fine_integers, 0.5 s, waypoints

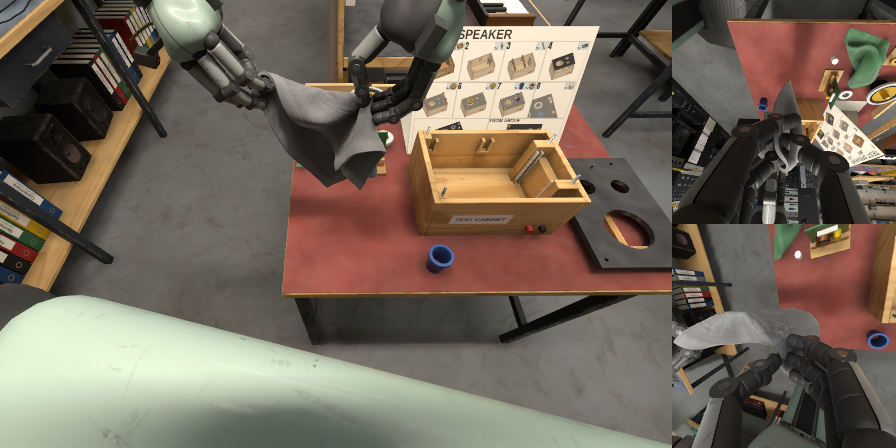R 485 51 1149, -7 39 -92, 16 -91 -39, 3, tips 0 -12 144, 23 12 147, 0 9 147, -23 12 146. L 470 216 1145, 10 -55 -83, 98 17 0, 0, tips 0 4 144, 23 8 142, 0 -12 149, -23 7 142. Base. Camera 122 18 1403, 52 12 -85, 23 -97 0
48513,5055,114857,-27272,-2387,483,266,0,-1183,14354,2303,1168,14654,0,853,14740,-2303,1190,14614,47042,21552,114470,17010,20237,-5126,0,0,423,14393,2303,848,14201,0,-1170,14894,-2303,700,14187,0,0,0

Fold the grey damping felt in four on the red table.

48687,4178,113161,-25671,-2268,629,0,0,-903,14225,2303,1140,14649,0,260,14489,-2303,1211,14618,46378,19923,120139,18504,22031,-3011,0,0,-1360,13369,2303,889,14114,0,736,14110,-2303,773,14133,0,-4,-7
